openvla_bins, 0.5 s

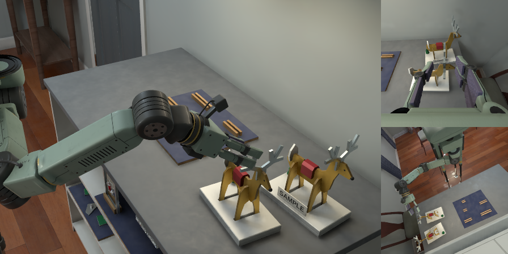R 113 48 1009, 74 28 61, 43 49 -75, 50. Base. Camera 1677, 1 -84 -55

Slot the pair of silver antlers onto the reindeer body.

101 97 91 128 128 128 105 128 128 128
